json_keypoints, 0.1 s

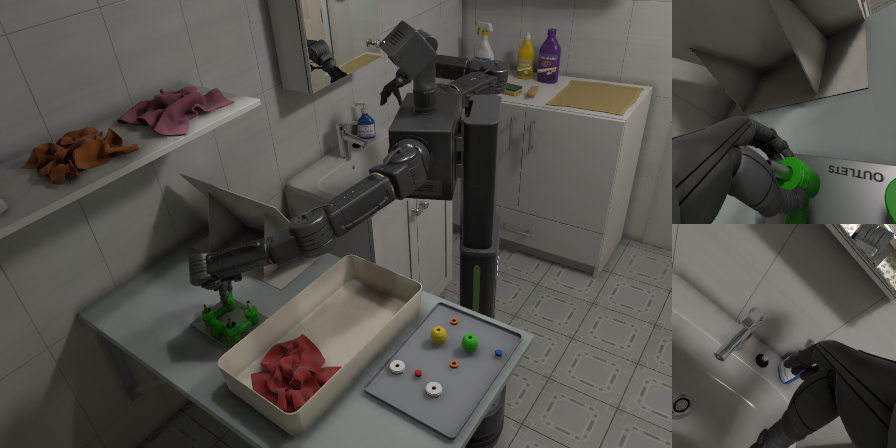R 273 -536 207, 0 0 -100, 90 -43 0, 81, tips 13 -10 103, 18 89 104, 3 90 105, -11 90 102, -24 88 86. L 539 456 52, 0 0 -100, -39 92 0, 31, tips 12 -17 104, 20 -59 105, 5 -60 105, -8 -36 47, -18 -35 43. Base. Camera -204 1449 1038, 30 -78 -55, -95 -29 -11
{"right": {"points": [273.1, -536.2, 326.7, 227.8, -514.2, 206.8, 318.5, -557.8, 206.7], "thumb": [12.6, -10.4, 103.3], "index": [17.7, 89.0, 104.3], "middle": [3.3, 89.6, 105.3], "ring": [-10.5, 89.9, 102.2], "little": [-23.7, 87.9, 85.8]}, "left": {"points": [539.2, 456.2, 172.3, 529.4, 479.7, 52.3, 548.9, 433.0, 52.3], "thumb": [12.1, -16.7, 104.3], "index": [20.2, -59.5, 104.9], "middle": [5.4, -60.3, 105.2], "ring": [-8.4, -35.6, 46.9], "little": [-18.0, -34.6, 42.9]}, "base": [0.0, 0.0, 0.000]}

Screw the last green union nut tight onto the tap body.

{"right": {"points": [272.9, -536.3, 326.7, 227.7, -514.3, 206.6, 318.4, -557.9, 206.7], "thumb": [12.5, -10.3, 103.3]}, "left": {"points": [538.9, 456.7, 173.5, 531.0, 473.2, 53.6, 546.5, 440.5, 53.5], "thumb": [12.1, -20.7, 103.8], "index": [19.7, -57.4, 104.9], "middle": [5.4, -57.8, 104.7], "ring": [-8.8, -35.1, 47.3], "little": [-17.6, -34.6, 42.9]}}
